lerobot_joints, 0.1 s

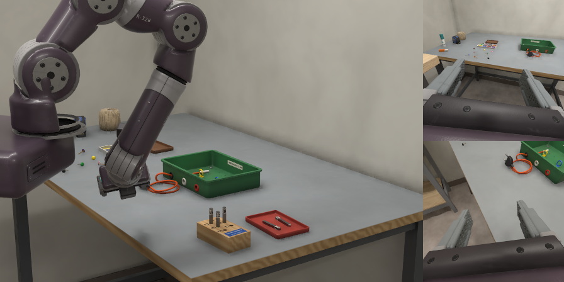R joints 55 37 61 113 -64 -70 138, 317 -225 106, 79 34 -50, 47 -87 14, 77. L joints 74 62 31 124 -96 -81 134, 305 250 178, 89 -44 -7, -45 -88 -17, 94. Torso joints 776. Base. Camera -1064 -773 595, 94 24 -26, 24 -97 0
{"right_j1.pos": 54.5, "right_j2.pos": 37.2, "right_j3.pos": 61.2, "right_j4.pos": 112.8, "right_j5.pos": -63.9, "right_j6.pos": -70.5, "right_j7.pos": 138.2, "right_grip.pos": 82, "left_j1.pos": 74.3, "left_j2.pos": 61.7, "left_j3.pos": 30.8, "left_j4.pos": 123.6, "left_j5.pos": -96.3, "left_j6.pos": -80.5, "left_j7.pos": 134.4, "left_grip.pos": 100, "t1.pos": 776.1, "forward.pos": 0.0, "left.pos": 0.0, "turn_left.pos": 0.0}

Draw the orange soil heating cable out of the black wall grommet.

{"right_j1.pos": 29.7, "right_j2.pos": 32.0, "right_j3.pos": 60.0, "right_j4.pos": 114.7, "right_j5.pos": -29.8, "right_j6.pos": -73.6, "right_j7.pos": 143.9, "right_grip.pos": 76, "left_j1.pos": 74.4, "left_j2.pos": 61.6, "left_j3.pos": 30.7, "left_j4.pos": 123.6, "left_j5.pos": -96.4, "left_j6.pos": -80.5, "left_j7.pos": 134.5, "left_grip.pos": 100, "t1.pos": 776.1, "forward.pos": -0.2, "left.pos": 0.1, "turn_left.pos": 0.0}
